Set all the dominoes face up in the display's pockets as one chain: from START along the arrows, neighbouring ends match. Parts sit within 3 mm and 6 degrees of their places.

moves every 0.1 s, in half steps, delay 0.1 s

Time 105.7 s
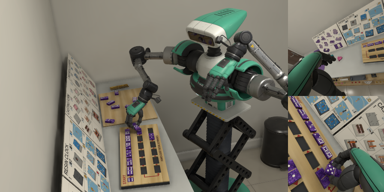C527 R474728610492600503411494454020t515530624i524565625m507566625r490543555l478542551e481668707 L561641524498600499583503555096t515512623i521394624m504394625r487393622l472396602e640654523

R525512437508554506500e487518351
R518514453506540506500
R513516471504526504500
R509514482502516502500
R502512492
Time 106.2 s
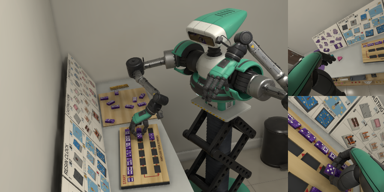C527 R479731597491599510401492490020t515530624i524565625m507566625r490543555l478542551e477673674 L561642524498600499583503555096t515512623i521394624m504394625r487393622l472396602e640654523

R500508498
hold
hold
R500504502496502502500
R500508504494502504500
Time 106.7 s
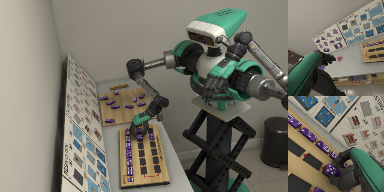C527 R479733596491599510401491491020t515530624i524565625m507566625r490543555l478542551e478674672 L561641524498600499583503555096t515512623i521394624m504394625r487393622l472396602e640654523

R502510504494502502500
R500508502
R500504500
R502502498
R502502500494500498500
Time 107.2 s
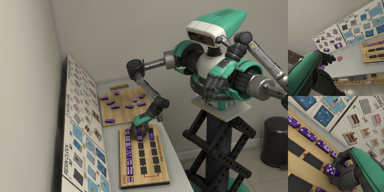C527 R479735597490599507401490493020t515530624i524565625m507566625r490543555l478542551e478675673 L561641524498600499583503555096t515512623i521394624m504394625r487393622l472396602e640654523

R500504502488500493500
R498504506484500491500
R498504506486500491500
hold
R500502500496500498500t502519494i498489497m499490496
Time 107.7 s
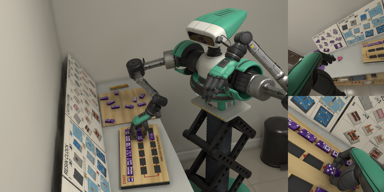C527 R479735597495600497400495494020t516530624i524565625m507566625r490543555l478542551e477676678 L561641524498600499583503555096t515512623i521394624m504394625r487393622l472396602e640654523

R500502500
hold
Rt502515495i499491497m500493497
Rt500505499i500497499m500497499
R500500500t500499500i500501500m500501500
